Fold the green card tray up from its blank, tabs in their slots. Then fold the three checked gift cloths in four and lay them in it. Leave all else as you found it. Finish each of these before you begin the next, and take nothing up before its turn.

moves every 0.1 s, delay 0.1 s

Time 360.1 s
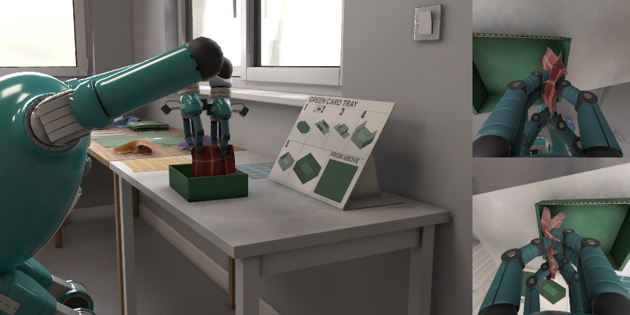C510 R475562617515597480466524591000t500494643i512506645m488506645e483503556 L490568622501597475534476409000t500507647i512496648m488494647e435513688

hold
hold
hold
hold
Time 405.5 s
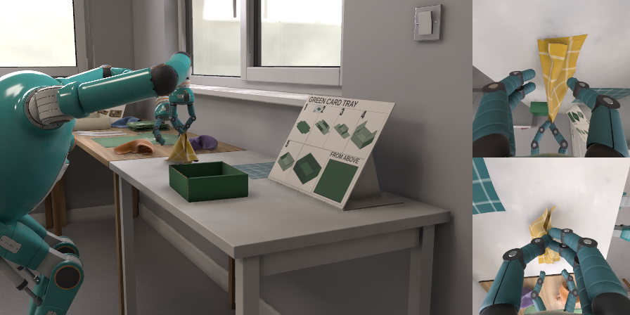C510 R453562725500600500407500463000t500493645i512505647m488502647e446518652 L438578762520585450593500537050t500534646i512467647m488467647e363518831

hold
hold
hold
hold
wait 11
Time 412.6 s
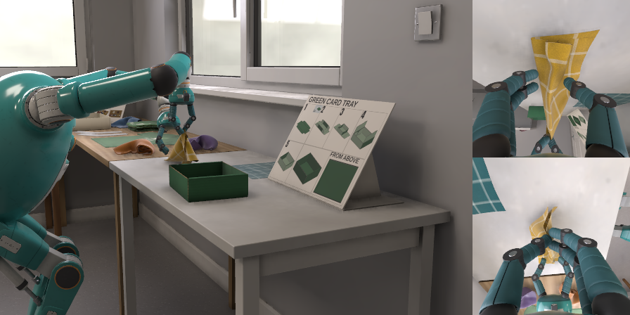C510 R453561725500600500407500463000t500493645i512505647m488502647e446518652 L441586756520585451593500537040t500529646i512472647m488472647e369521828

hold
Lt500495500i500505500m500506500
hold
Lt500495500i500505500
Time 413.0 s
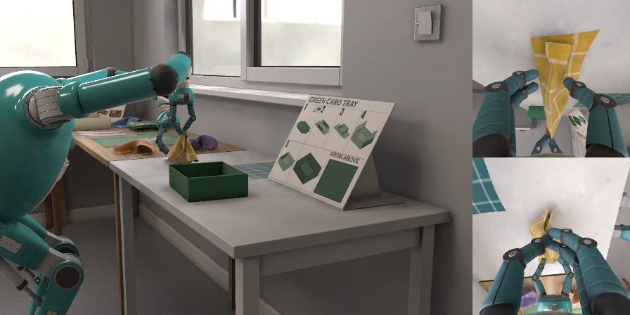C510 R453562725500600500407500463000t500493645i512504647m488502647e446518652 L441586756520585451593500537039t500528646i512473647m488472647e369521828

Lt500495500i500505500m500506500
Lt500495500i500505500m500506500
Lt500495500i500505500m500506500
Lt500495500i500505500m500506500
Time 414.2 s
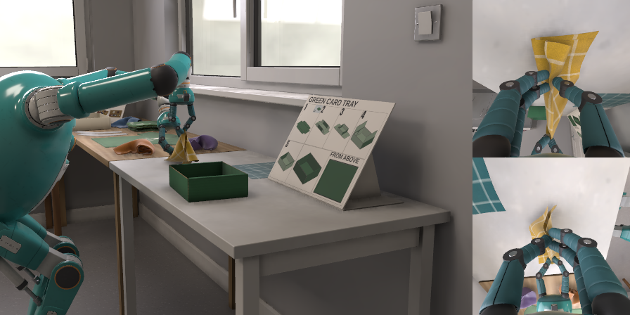C510 R453562725500600500407500463000t500493645i512504646m488502647e446518652 L441586756520585451593500537001t500510646i512490647m488493647e369521828

Lt500495500i500505500m500506499
Lt500494500i500505500m500505499
Lt500498499i500506500
Lt500494497i500504498m500506497
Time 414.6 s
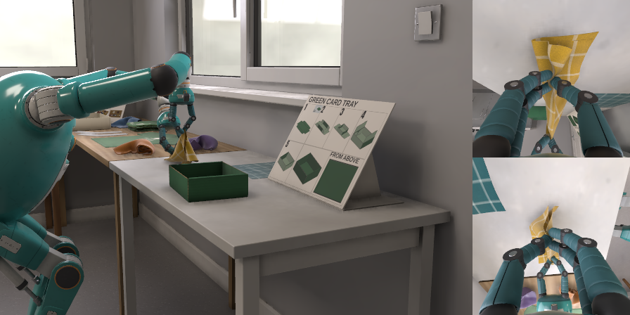C510 R453562725500600500407500463000t500493645i512504646m488502647e446518652 L441586756520585451593500537000t500507647i512494647m488495648e369521828

Lt500489494i500508496m500511495
Lt500484493i500510495m500513494
Lt500484493i500511495m500514494
hold
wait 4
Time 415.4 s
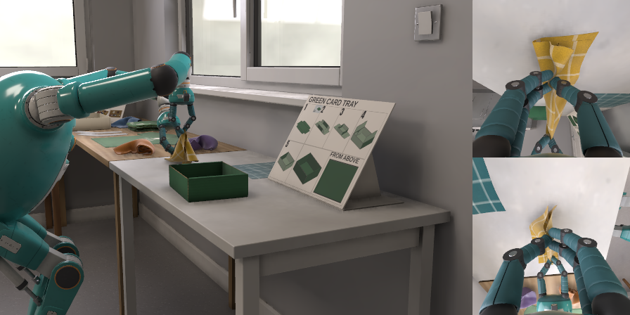C510 R453562725500600500407500463000t500493645i512504646m488502647e446518652 L441586756520585451593500537000t500506647i512495647m488496648e369521828

hold
hold
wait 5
R501500500 L501498502502500501500
R502500501 L502496503504500502500
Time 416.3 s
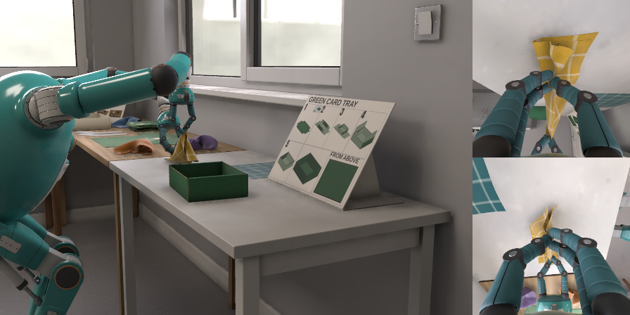C510 R453562725500600500407500463000t500493645i512504646m488502647e446518652 L441586756520585451593500537000t500506647i512495647m488496648e369521828

R503500501 L502494504505500502500
R503500501 L502493504505500502500
R504499502 L502492505506500502500
R504499502 L502492505506500503500
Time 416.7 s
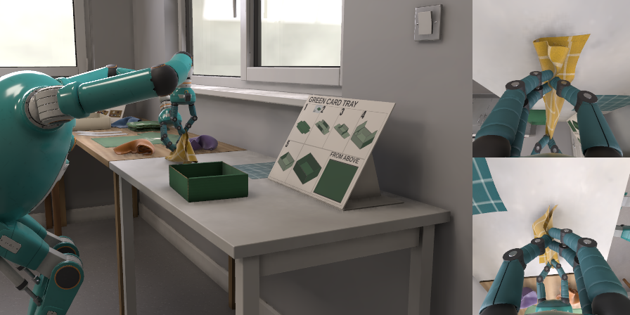C510 R454561726500600500407500463000t500493645i512504646m488502647e446518653 L441583758517589457593500537000t500506647i512495647m488496648e371518826

R504499502 L503491505507500503500
R504500501 L503490505507500503500
R505500501 L503490505508500503500
R505500502 L503490506508500503500
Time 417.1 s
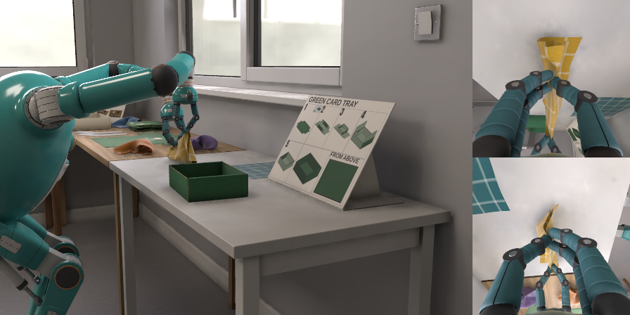C510 R456561726500600500407500463000t500493645i512504646m488502647e446518654 L442579761513593466593500537000t500506647i512495647m488496648e373514823

R505499502 L504489505508500503500
R505499502 L504489505508500504500t500484492
R505499502 L504488504508500503500
R505500502 L504488504508500503500
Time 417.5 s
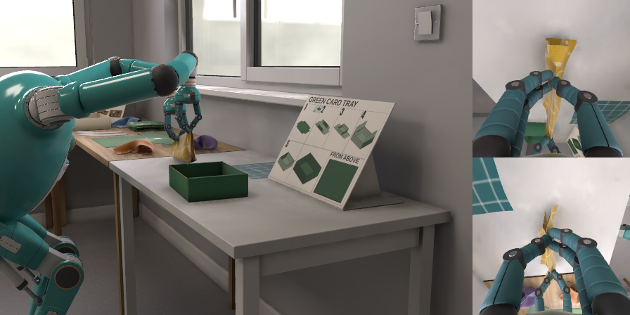C510 R458561727500600500407500463000t500493645i512504646m488502647e446518655 L444575763508597478593500537000t500506647i512495647m488496648e376510818

R505499502 L504488504508500503500
R505499502 L504488504508500503500
R505499502 L504489503508500503500
R505500501 L504489503508500503500
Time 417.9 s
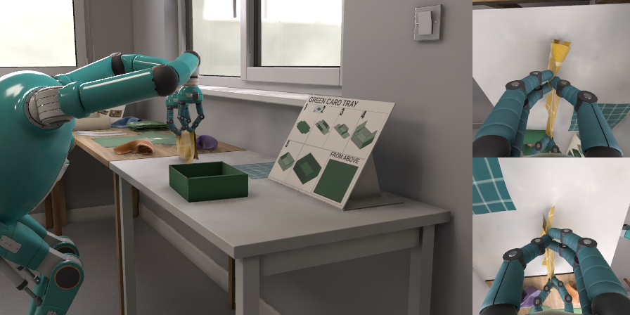C510 R460561728500600500407500463000t500493645i512504646m488502647e446518657 L446570765504599489593500537000t500506647i512495647m488496648e380506813

R504500501 L504490503507500503500
R504500501 L503491502507500503500
R504499501 L503491502506500503500
R503499501 L503492502506500502500
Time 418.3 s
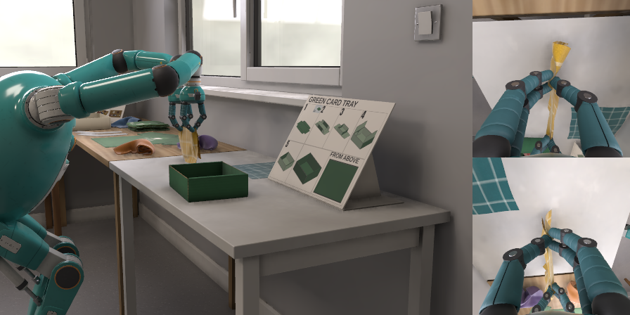C510 R462560729500600500407500463000t500493645i512504646m488502647e446518658 L447565766500600500593500536000t500506647i512495647m488496648e383503807

R503500501 L503493502505500501500
R503500501 L502494501504499501500
L501496501
L500499500501500501500
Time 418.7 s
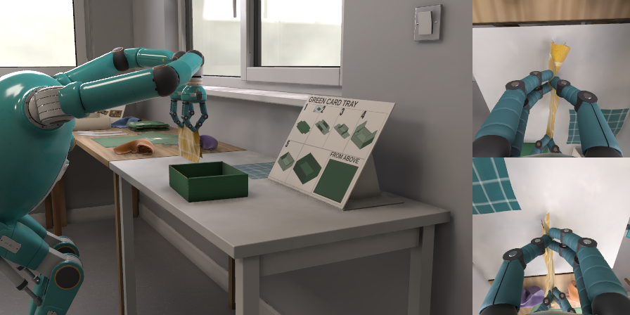C510 R463560729500600500407500463000t500493645i512504646m488502647e446518659 L448563767498600506593500537000t500506647i512495647m488496648e385501803

hold
hold
L500500501
hold
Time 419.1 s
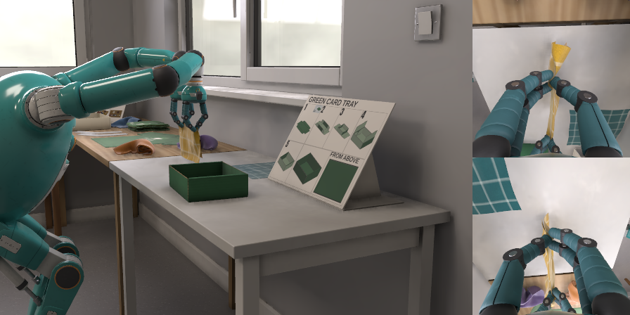C510 R463560729500600500407500463000t500493645i512504646m488502647e446518659 L448562767497600506593500537000t500506647i512495647m488496648e386501802

hold
hold
hold
hold
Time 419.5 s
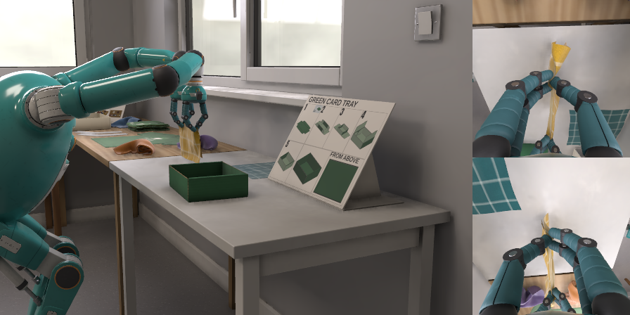C510 R463560729500600500407500463000t500493645i512504646m488502647e446518659 L448562767497600506593500537000t500506647i512495647m488496648e386501802

hold
hold
hold
hold
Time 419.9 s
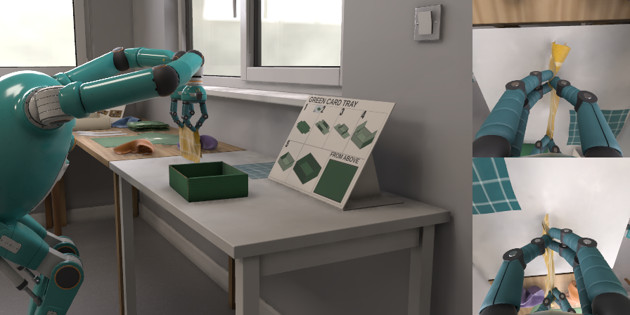C510 R463560729500600500407500463000t500493645i512504646m488502647e446518659 L448562767497600506593500537000t500506647i512495647m488496648e386501802

hold
hold
hold
hold
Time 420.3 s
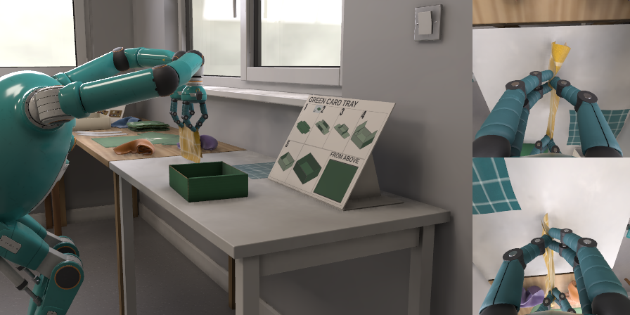C510 R463560729500600500407500463000t500493645i512504646m488502647e446518659 L448562767497600506593500537000t500506647i512495647m488496648e386501802

hold
hold
hold
hold
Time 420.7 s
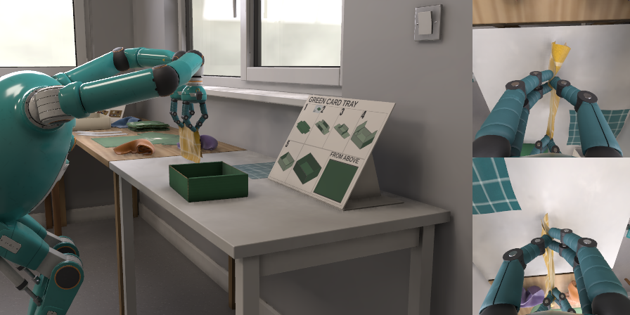C510 R463560729500600500407500463000t500493645i512504646m488502647e446518659 L448562767497600506593500537000t500506647i512495647m488496648e386501802

hold
hold
hold
hold
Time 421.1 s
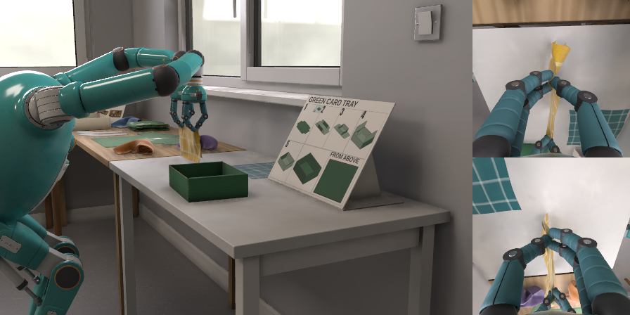C510 R463560729500600500407500463000t500493645i512504646m488502647e446518659 L448562767497600506593500537000t500506647i512495647m488496648e386501802

hold
hold
hold
hold
